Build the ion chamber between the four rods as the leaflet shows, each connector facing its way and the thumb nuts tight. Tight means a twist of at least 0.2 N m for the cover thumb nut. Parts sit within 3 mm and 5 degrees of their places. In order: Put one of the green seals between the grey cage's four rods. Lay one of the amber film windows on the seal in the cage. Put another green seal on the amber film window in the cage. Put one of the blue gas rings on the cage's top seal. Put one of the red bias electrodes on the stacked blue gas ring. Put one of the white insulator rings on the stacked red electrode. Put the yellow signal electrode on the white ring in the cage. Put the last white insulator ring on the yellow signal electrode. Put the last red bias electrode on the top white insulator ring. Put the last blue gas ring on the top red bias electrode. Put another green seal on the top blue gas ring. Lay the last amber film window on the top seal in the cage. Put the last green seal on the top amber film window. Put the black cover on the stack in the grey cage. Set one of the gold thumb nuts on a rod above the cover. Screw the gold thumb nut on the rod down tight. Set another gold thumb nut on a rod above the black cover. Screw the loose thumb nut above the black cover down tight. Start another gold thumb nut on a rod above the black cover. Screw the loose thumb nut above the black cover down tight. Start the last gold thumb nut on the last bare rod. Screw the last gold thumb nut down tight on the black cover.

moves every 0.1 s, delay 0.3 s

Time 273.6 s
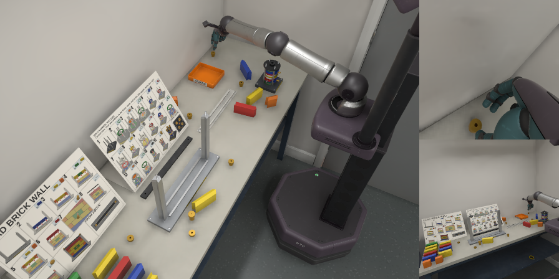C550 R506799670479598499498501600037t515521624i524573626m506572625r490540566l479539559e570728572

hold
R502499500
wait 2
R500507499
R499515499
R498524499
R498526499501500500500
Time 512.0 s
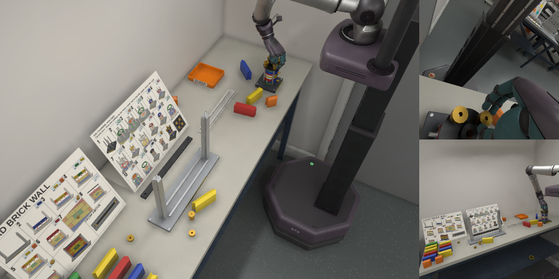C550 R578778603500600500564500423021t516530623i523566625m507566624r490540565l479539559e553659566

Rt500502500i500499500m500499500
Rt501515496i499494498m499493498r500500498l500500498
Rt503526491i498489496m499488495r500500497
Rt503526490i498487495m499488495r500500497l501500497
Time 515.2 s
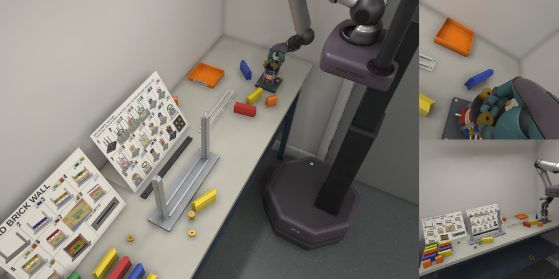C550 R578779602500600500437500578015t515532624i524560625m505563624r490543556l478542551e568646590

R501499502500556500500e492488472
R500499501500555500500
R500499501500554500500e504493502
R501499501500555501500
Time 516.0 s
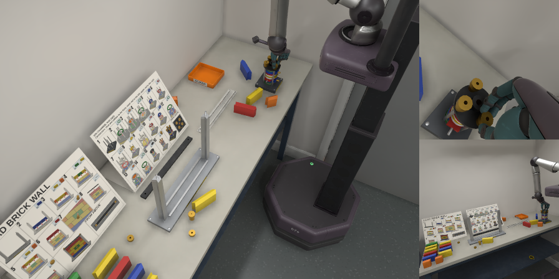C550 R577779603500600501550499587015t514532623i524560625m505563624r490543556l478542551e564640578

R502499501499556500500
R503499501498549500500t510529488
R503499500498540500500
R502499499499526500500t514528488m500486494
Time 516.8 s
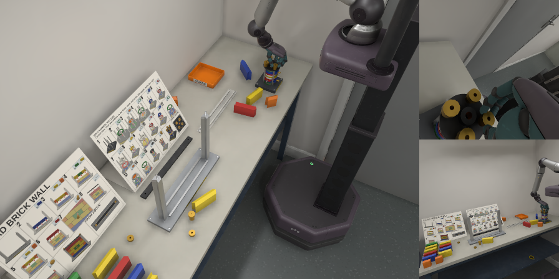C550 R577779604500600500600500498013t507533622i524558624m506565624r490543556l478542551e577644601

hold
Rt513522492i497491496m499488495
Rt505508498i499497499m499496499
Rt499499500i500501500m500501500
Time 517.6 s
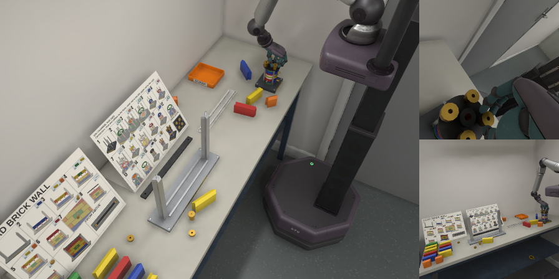C550 R577779603499600501600501493016t506532623i526559624m507566625r490543556l478542551e578644602

Rt506497501i499505501r500498507l501498506
R501499501500499500500r500499504l500500503
R501495500500492500500t502500501r500500504l500500503
R501491499500483500500r500500502l500500502
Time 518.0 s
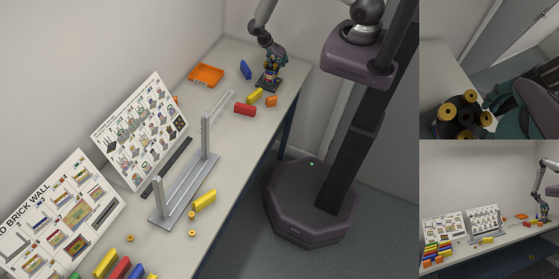C550 R577778603500600500600500493031t512524623i524569625m507571625r490542559l478541554e578644602

R501489498500465500500r500500502e485484473
R501491498500449500500t501500500r500500502
R501494498500436500500r500500502l501500501
R501496499500431500500r500499501
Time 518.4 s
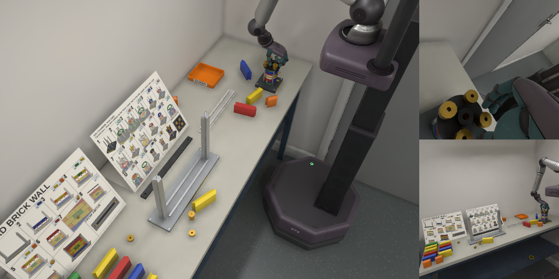C550 R577777603500600500600500503031t514524625i524570625m507569625r490541564l478540558e578643601

R501498499501432500500
R502498498501436499500l500499501
R502499497500441499500
R502499497500447499500
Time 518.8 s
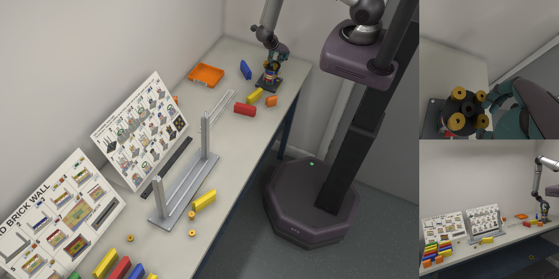C550 R577775603499600500578500563031t515524624i524570625m507569625r490540566l479540559e571637589

R502503497499457500500
R502507498499468500500
R502507498499480501500
hold
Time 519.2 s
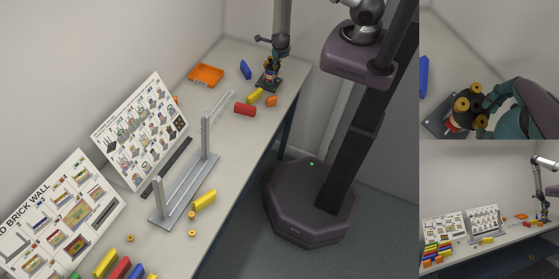C550 R578775603500600501526499597031t515524624i524570625m507569625r490540566l479539560e564636575

hold
hold
hold
hold
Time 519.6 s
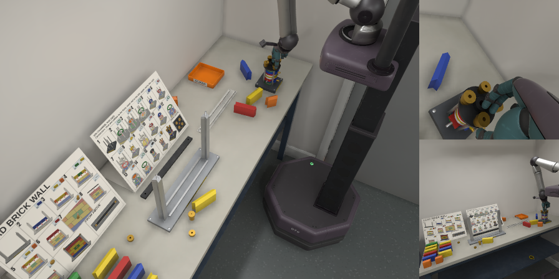C550 R578777602500600500504500600031t515524624i524570625m507569625r490540566l479539560e563639576

hold
hold
hold
R502500501
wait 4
R500503500t500503500i499499500
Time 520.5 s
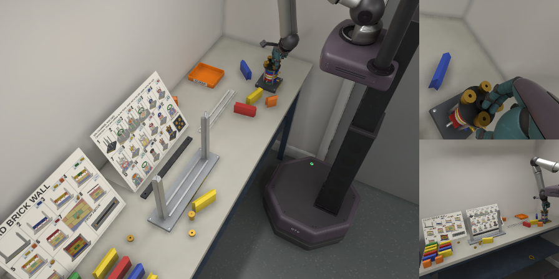C550 R578777602500600500503500600031t515524624i524570625m507569625r490540566l479539560e563640576

R499505499t501509498i499496499m499497499r500501499l500501498
R499505499t500505500i500495500m499496501r500501500l501500500
Rt500503500
Rt500497501i500497501m500496501r500500501l500500501
Ri500495500m500494500
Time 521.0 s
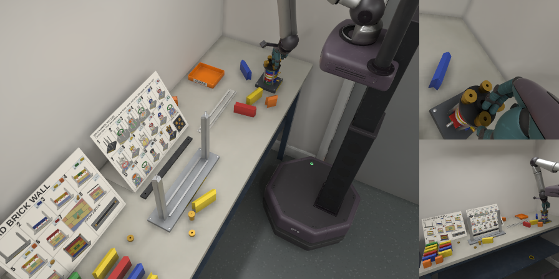C550 R578778602500600500503500600024t515529624i523567625m506568624r490540565l478539559e562641576

Ri500494500m500494500
Rt500503499i500498499m500498499
R501500499t501515496i499493497m500493496r500500498l500500498
Rt502526491i498488495m500488494r500500497l501500497
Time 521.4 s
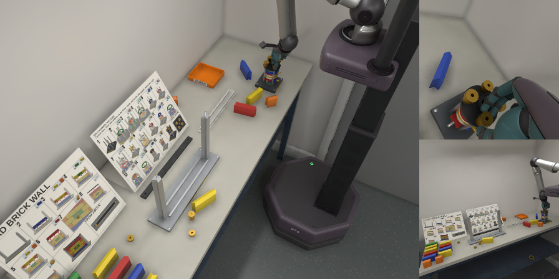C550 R577778602500600500503500600021t515527625i524563626m506563626r490541566l479539560e562641576

Rt503531488i497484494m499484492r500500497
R501499499500501500500t501522492i497488496m499488494r500500497l501501497
R501499500500506500500t501522492i497487496m499487494r500500497
R501499500500512500500t501521493i498488496m500488495r500500497l500500498
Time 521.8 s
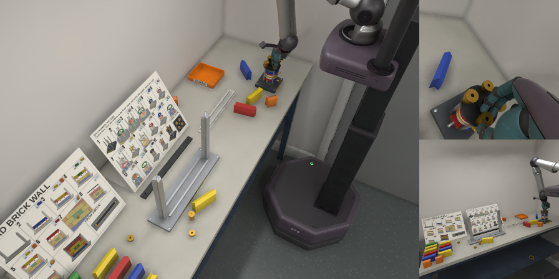C550 R577779602500600500503500600016t516531624i524561625m506562625r490540564l479539558e562641576

R502499500500521500500t502524491i498486495m500486494r500500497l500500498e498496492
R502499500500528500500t502519493i498489496m500489495l500500498
R501500500500533500500i498490496r500501497l500501498
R502500500500536500500t505523492i498489496m500486494l500501498
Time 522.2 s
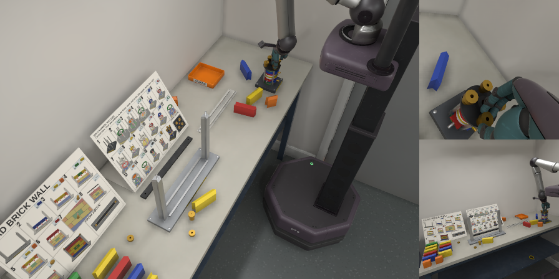C550 R577779602500600500510500599016t515531624i524561625m505563625r490540561l479540555e562641575

R502500499499537500500t507526490i498489496m499484493
R503500499499538500500t509529488i498488495m499482491r499501499l500501499
R503500499498538500500t511529488m498481491r499501499l500501499
R503500499499539500500t513529488i498490496
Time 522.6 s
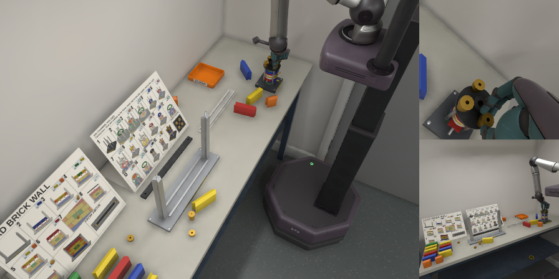C550 R577779603500600501543499590015t510531623i523558624m507564626r490541557l478541552e561640574

R503499499499539500500t515528488r500501499
R503499499499539500500
R503499498499538500500t518527489m499480490
R503499498499537500500t519527489
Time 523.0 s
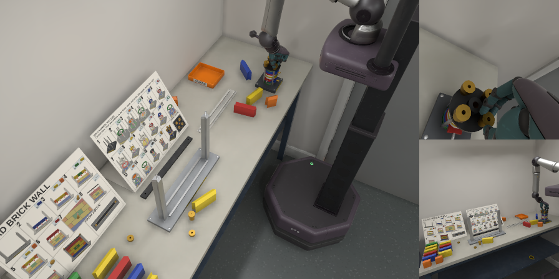C550 R577779603500600501574500567012t506533622i524556624m506564626r490542556l478542551e565640582

R503499498499533500500t521527488
R503499498499527500500
R503499497499518500500t522528488
Rt509525489m501478489
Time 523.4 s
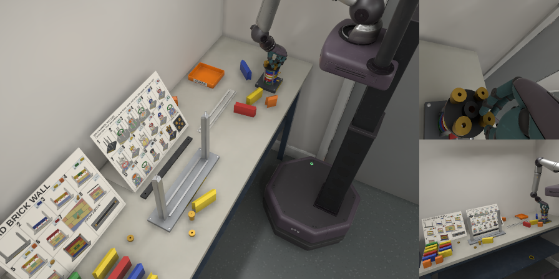C550 R577779604500600501594500534012t505534622i524555624m504564626r490543556l478542551e570641591

R501499494499505500500t494517493i498491497m502482493
Ri498489496
Rm500485493
Rt493512495i498487495m498483493
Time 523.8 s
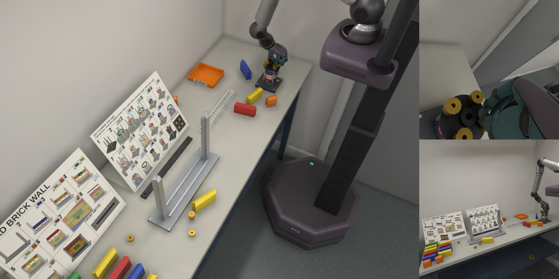C550 R578779604500600500599500515000t527550617i523554623m504559624r490543556l478542551e574642597

Rt496511496
Rt495503500i498492497m500489495r500499502l500499501
Rt492486504i500503499m501501497r500499503l501499503
Rt490474506i501510500m501509499r500498508l501497506
